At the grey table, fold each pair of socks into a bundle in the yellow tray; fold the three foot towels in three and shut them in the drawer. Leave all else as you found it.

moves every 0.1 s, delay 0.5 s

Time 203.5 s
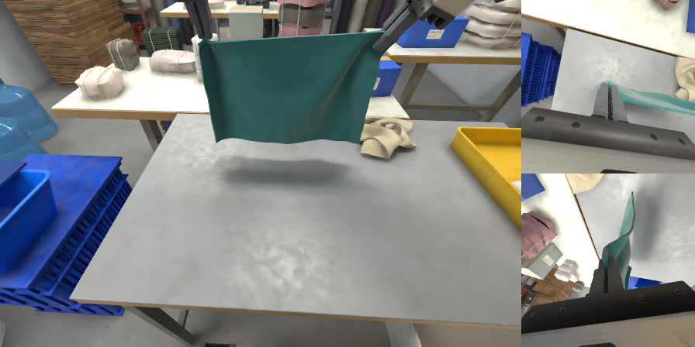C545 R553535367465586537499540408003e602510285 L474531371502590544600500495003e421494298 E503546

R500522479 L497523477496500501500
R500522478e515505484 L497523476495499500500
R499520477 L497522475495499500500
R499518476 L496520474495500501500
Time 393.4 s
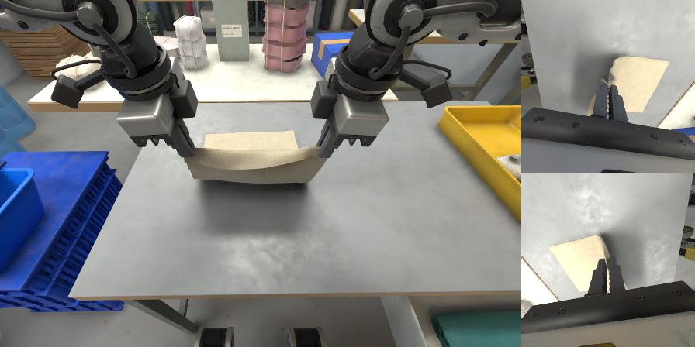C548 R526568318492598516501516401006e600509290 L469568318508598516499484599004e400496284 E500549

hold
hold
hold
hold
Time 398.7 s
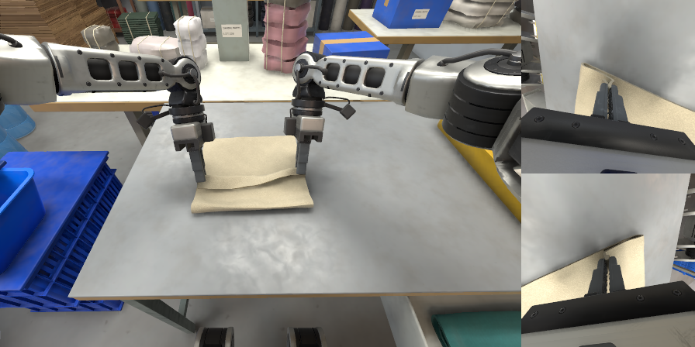C548 R523599338495588452505452412006e567534308 L466599332510588453495548588005e420525305 E500549

R499502511510500500503 L499502512510500500505e497491498
R499501513512500501500 L500501515512500501500
R499501515513500501500 L499501518513500501500
R499501515514500501500 L499501519514500501500
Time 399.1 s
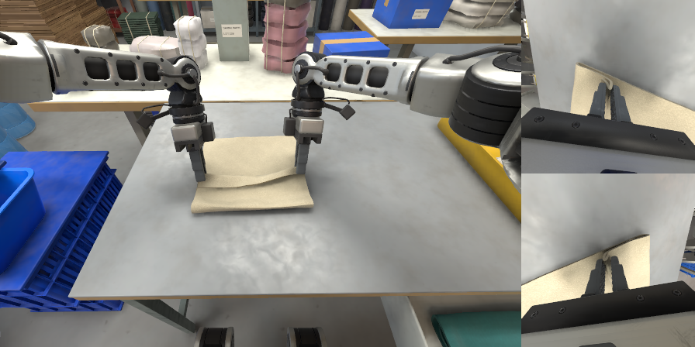C548 R523599341495592460505461408012e569533307 L466599335508592461495540592010e419523304 E500549

R499501515514500501510e508490498 L498501518514500501510
R500495514511500501500e505490499 L499495516511500501500
R500490512507500500509 L499490513507500500509
R500488510505500500500 L499488511505500500500
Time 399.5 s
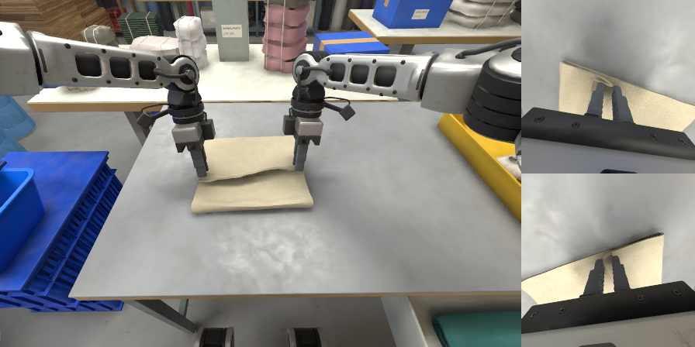C548 R522600346495597477505477403015e572530307 L466600342508597477495524597015e417520303 E500549

R499487509505500501500 L499487511505500500500
R500492505 L500492507
R500498502501500500500 L500497502501500500500
hold
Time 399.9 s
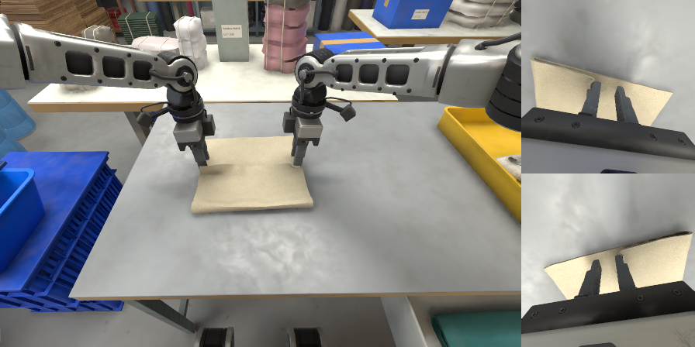C548 R522599353494600494506495400034e575526306 L465599349506600495494506600034e416517302 E500549

hold
R500500506499500500503 L500501506500500501503
R499501513499500499509 L500502513499500501509
R499502519499500499500 L499502519498500501500
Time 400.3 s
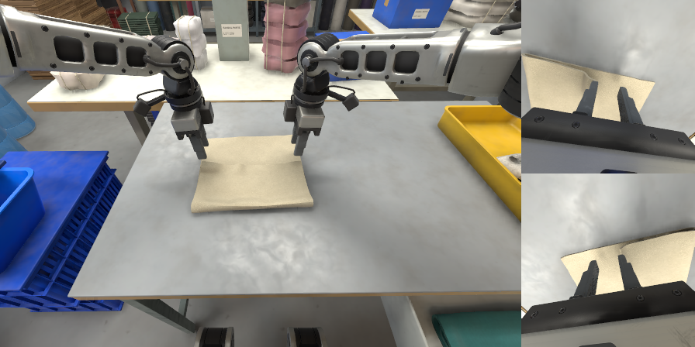C548 R522595356493600500506500400034e575524306 L465595353507600500494500600034e416515302 E500549

R499502523498500499505 L498502522498500501505
R499502524 L499503523498500501500
R499504523499500499500 L499505522
R500510520499500499500 L499510518
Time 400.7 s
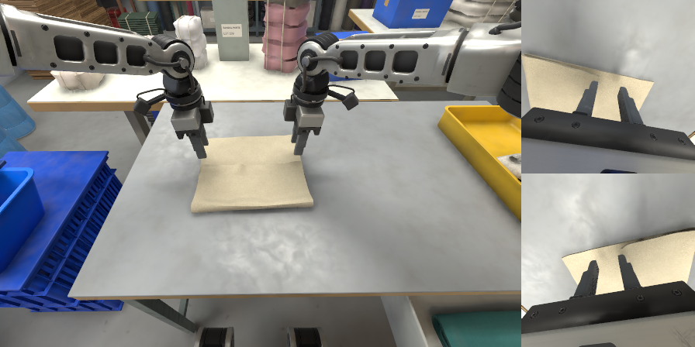C548 R522595358494600499505500400043e573525307 L465595354506600500495500600043e418516303 E500549

R499514516 L499515514500500501500
R499515509 L499515508
R500512503 L500512503
R501507501 L500507501
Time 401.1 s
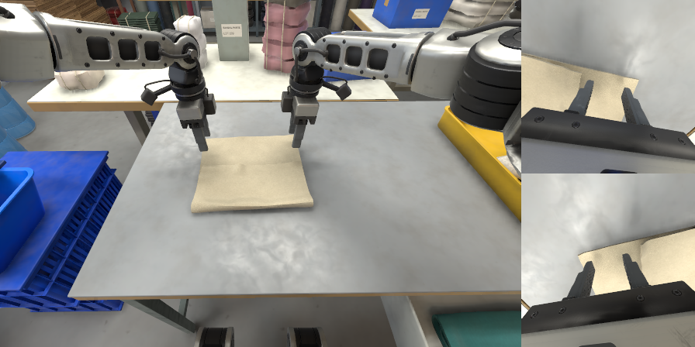C548 R521596367495600497505497400048e560530309 L464596364505600497494504600048e427522307 E500549

hold
R500500500
hold
hold
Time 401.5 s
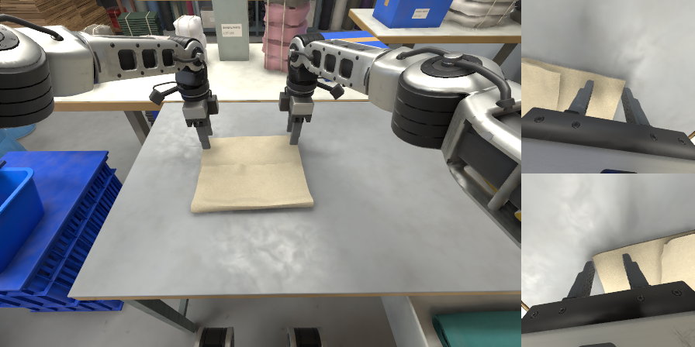C548 R521601372495600495505496400048e549535308 L464601369504600496494504600048e432527308 E500549

R500500500
R500501500 L500501500
R500503500 L500502500
R500504500 L500503500
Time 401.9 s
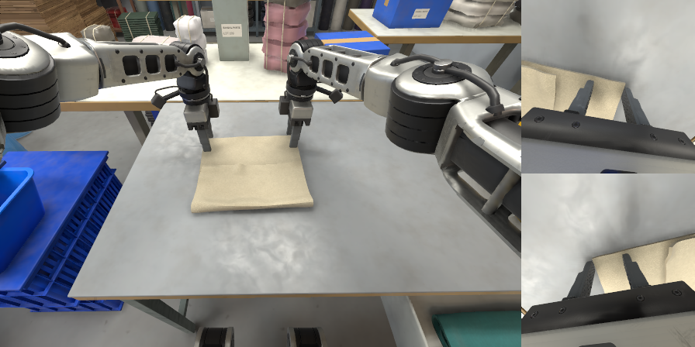C548 R521603373495600496505496400048e549536308 L464603369504600496494504600048e432528308 E500549

R500504500500500500492 L500502499500500500492
R500503498 L500501498
R500503496500500500490 L500501497500500500490
R500503494 L501502496500500500490
R500504494499500500490 L500502495500500500490
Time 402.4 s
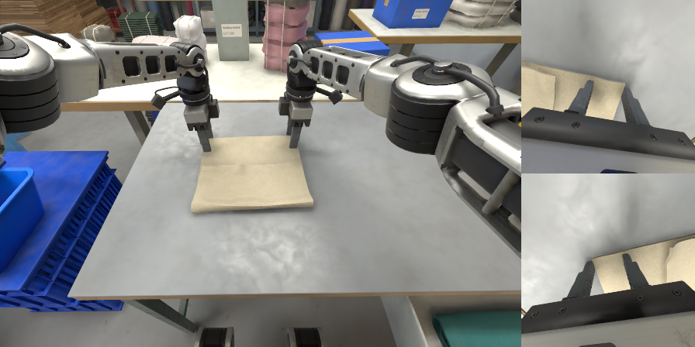C548 R521603373495600496505496400048e549537308 L464603369504600497494504600048e433529308 E500549

R500504495 L500502495500500500490
R500504495499500500490 L500503495499500500490
R501504494500500500490 L500503495499500500494
R501504494500500500493 L500502495500500500491
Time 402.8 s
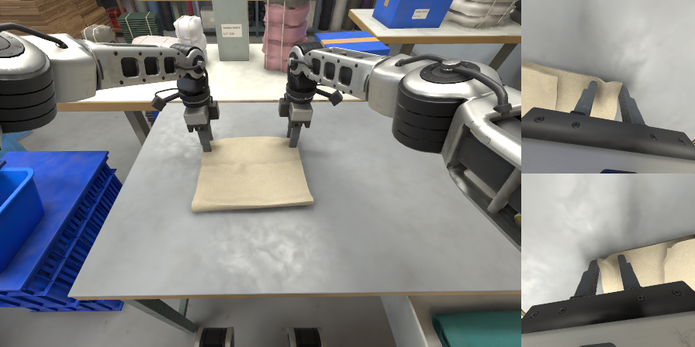C548 R521604372495600497505497400033e551536309 L464604368504600497494504600030e432528308 E500549

R501504494499500500493 L500503495
R501504495 L500503496499500500495
R501504495 L500503496499500500500
L500504497
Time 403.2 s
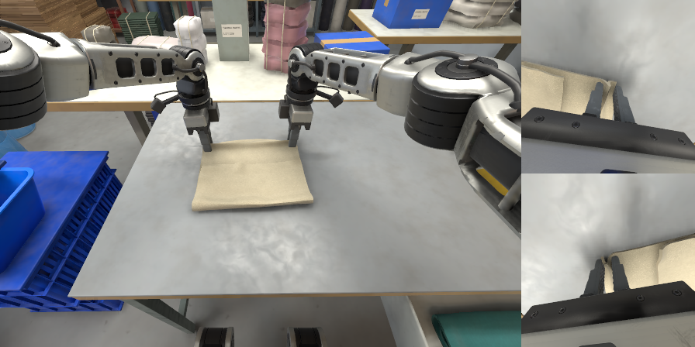C548 R521604370495600497505497400014e556535309 L464604366504600497494504600014e429527308 E500549

R500505498499500500490
R500505498
hold
hold
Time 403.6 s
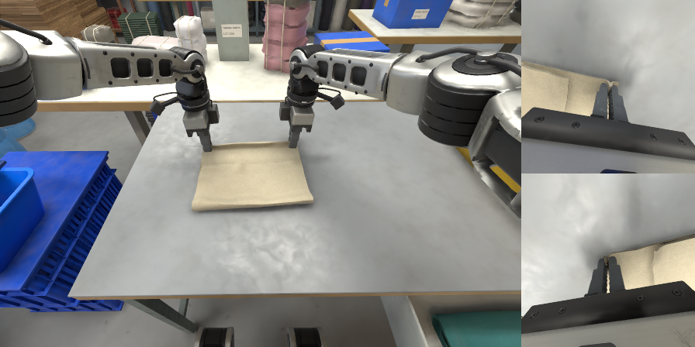C548 R521604368495600497505497400006e559534309 L464604364504600497494503600004e427526307 E500549

R500499497500500499500 L500498497500500500500
R501492495501500500500 L500492495500500499500
R501484493502499501500 L500484495501500499500
R501478492502499501500 L501479494503500498500
R501477491503500500500 L501480491504500499500
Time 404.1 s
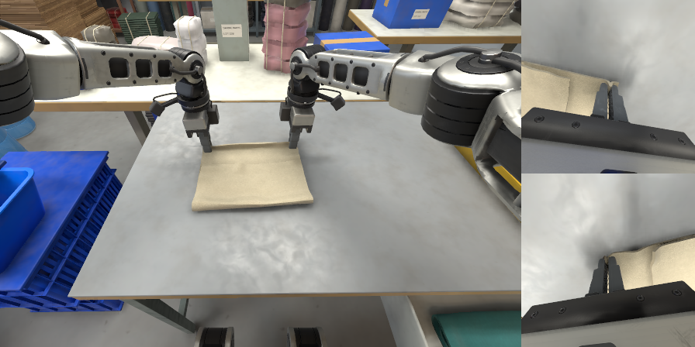C548 R521604368495600496505497400004e560534309 L464604364504600497494503600004e427526307 E500549

R500479489505500500500 L500482489504500500500
R501482486505500500500 L500484488505500500500
R501483483505500500500 L501486487505500500500
R501486482506500501500 L501488484506500500500
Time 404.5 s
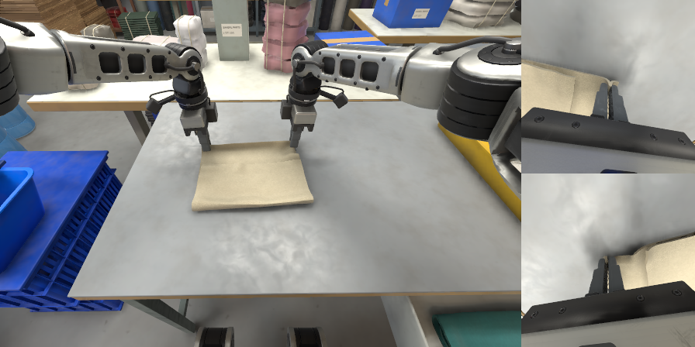C548 R521599365494600499506499400004e566529308 L465599362505600499495502600004e422521305 E500549

R501488481507500501500 L501490484507500500500
R501492479507500500500 L501493483507500501500e489483490
R501495478507500500500 L501497482507500501500
R502500479508500501500 L501501482508500501500
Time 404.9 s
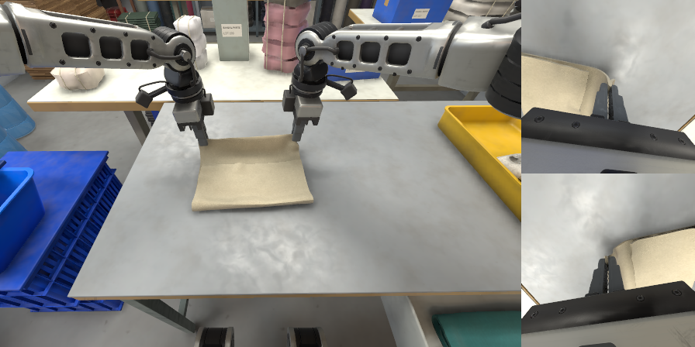C548 R522590360495600506506506400004e576522306 L465591357506600506495494600004e415514301 E500549

R502505479509500501500 L500504482509500500500e488497492
R501508479510500500500 L501506483510500500500e487503493
R501510480510500500500 L501507483510499501500e490503495
R501512482509500501500 L501509484509500501500e495504498
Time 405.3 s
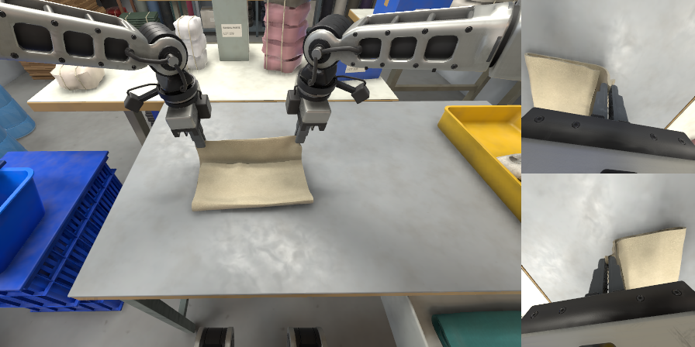C548 R522586352494599515506515401004e583518302 L465588351505599515495485599004e411509298 E500549

R502514483508500501500 L501511486508500501500e493508499
R501517485508500500500 L500514488508500500500e492517500
R501519488508500500500 L501515490508500500500
R501516492507500500500 L501512492507500500500
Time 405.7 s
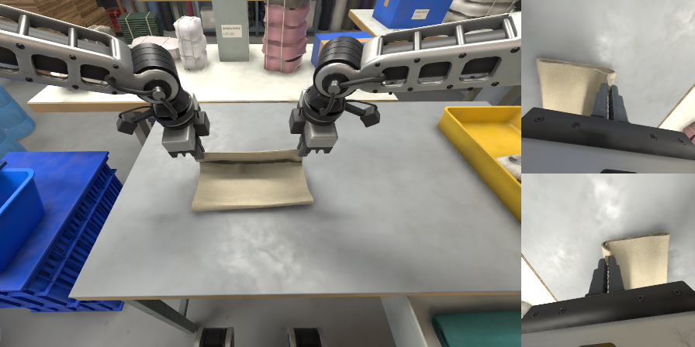C548 R523587343493596528506529404004e590516299 L465589343505596529495472596004e406507294 E500549

R500511495505500500500e498505502 L500509495505500501500
R500506497 L500505498
L500502499
hold
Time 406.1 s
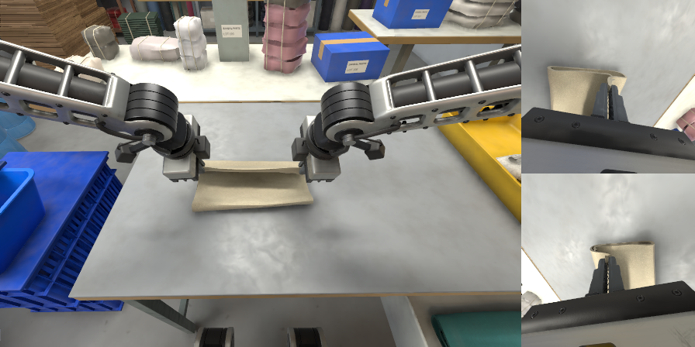C548 R523595335492590542505542410004e593519298 L466595336504591542495458591004e403512294 E500549

hold
R500500499498500501510 L500500499498500499510
R500500497495500501507 L500500497495500499507
R500500494492500500500 L500501494493500499500
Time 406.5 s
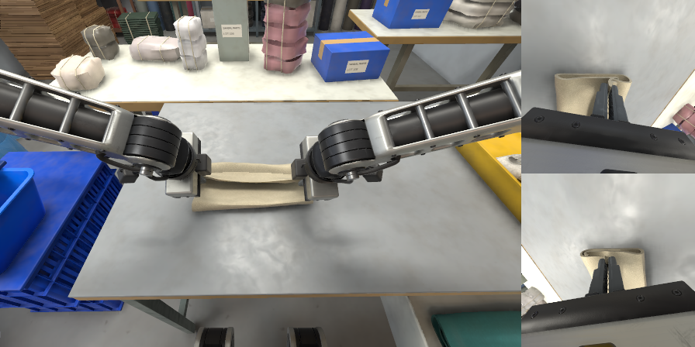C548 R523598332492588547505548412004e593521298 L466598334503588547495453588004e403514295 E500549

R500501491491500500510 L501502491491500499500
R500501490490500500500 L501502490491500500500
R501502489490500499500 L501501488490500500503
R501502487488500499500 L500502486488500499500
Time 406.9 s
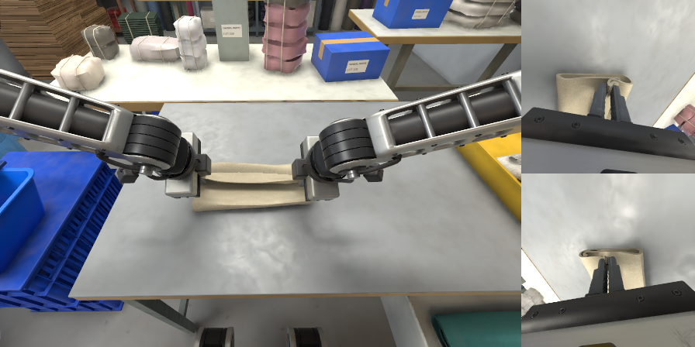C548 R523599332492589544505544410004e593520298 L466598333504590544495456590011e402514294 E500549

R501502484486500499500 L500502484487500499500
R501501483486500499500 L501502483486500499500
R500500483487499500509 L501500483486500499508
R500495488489500500500 L501494487489500500500
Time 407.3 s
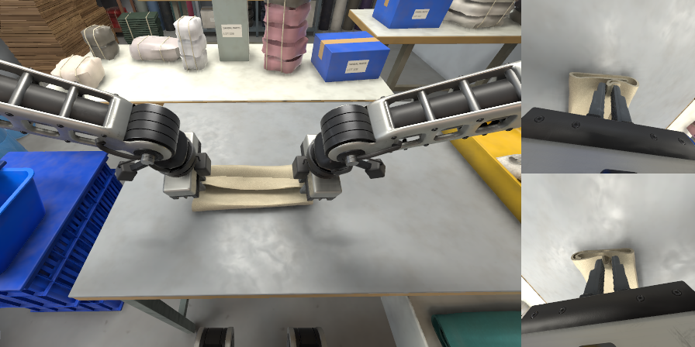C548 R524599328492595530505531405014e593519298 L466599328504595531495469595014e402513294 E500549

R501488493493500499507 L501488491493500500507
R500485496495500499500 L501485493495500500500e499491497
R500486496495500500500 L500486493495500500500e499492497
R500491498 L500492496e499496498
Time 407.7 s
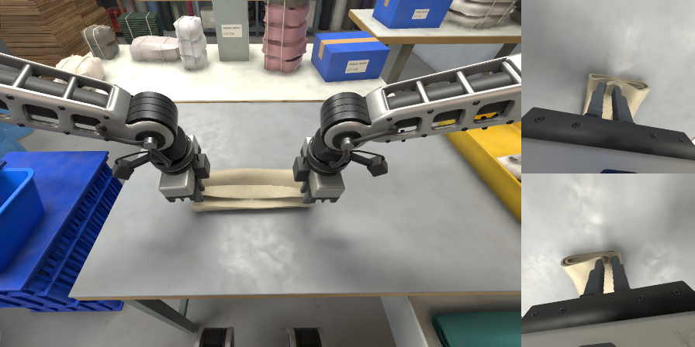C548 R524599321493599513506513401014e593519298 L467600322506599513494487599022e402513294 E500549

R501497499499500500500 L500497499e501499500
L500500500499500500500
hold
hold
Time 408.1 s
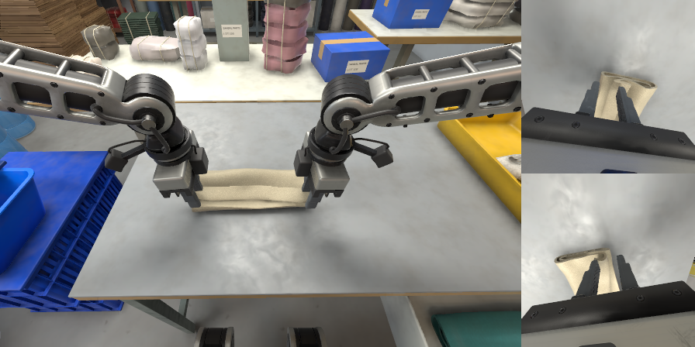C548 R524595318494600502506502400030e593518297 L467594318506600503494498600029e402512293 E500549

R498500504495500500507 L501500504496500499507
R497499507490500500513 L502500509491500498514
R497499509489500500500 L502500510489500498500
R497499509490500500507 L502499510489500499507
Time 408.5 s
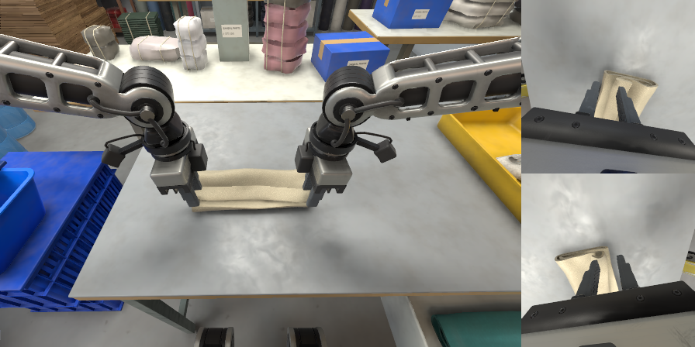C548 R524593318493600500506500400030e594517297 L467593317506600500494500600029e402511293 E500549

R497499508489500500500 L502499510490501499500
R497499508489500500500 L502501509490501499500
R498505504493501500500e491505505 L500506505492500499500
R500511500496501500500e494503503 L500511501
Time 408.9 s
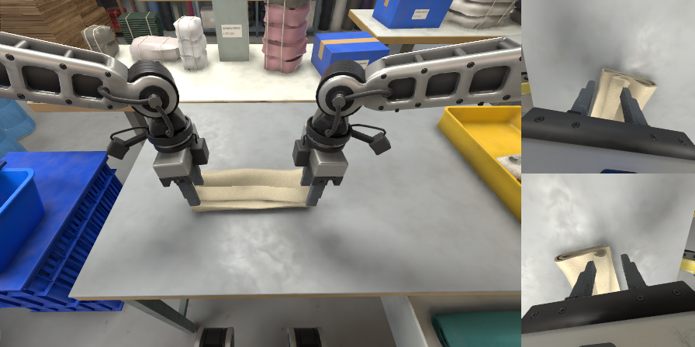C548 R523593320494599488506489401043e591519299 L468593320508599489494511599043e403513295 E500549

R501513498497500500500e497506502 L500513500497500500500
R501512498497500499500 L500512500497500500500
R500508496 L500507498
R500502494 L500503495
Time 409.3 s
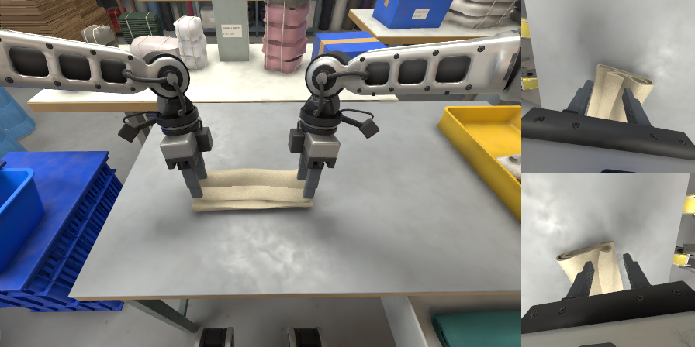C548 R522593323493596474505474403050e586522302 L468594324510596475495526597050e407517298 E500549

R501499493 L500500494
R501500494 L500500495
R500500497 L500500497
hold
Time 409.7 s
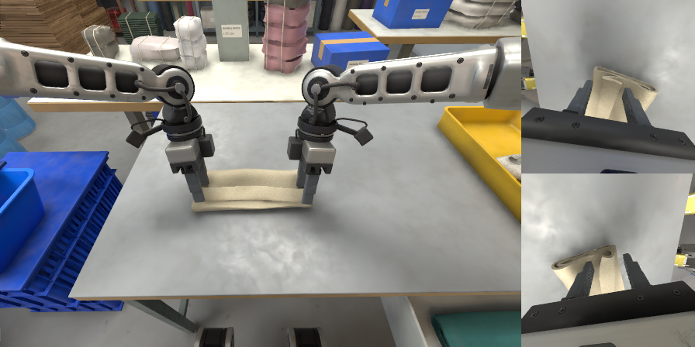C548 R522598322494595470505470405050e584524303 L468599323510595471495529596050e409520299 E500549

hold
hold
R499497500500500501500 L500499501499500500500
R498495499 L500497502499499500507
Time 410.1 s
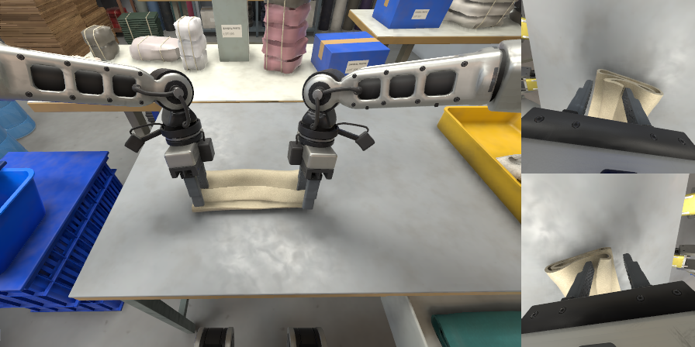C548 R523598320494595470505470405050e586524302 L468599322510595472495529596050e408520299 E500549

R499495494 L500499500502499501500
R501496489 L500501497506500501515
R501496487501500500500 L500501495508500500500
R501495486502499500500 L500501495508500500508
R501497484503500501500 L500502495508500501500
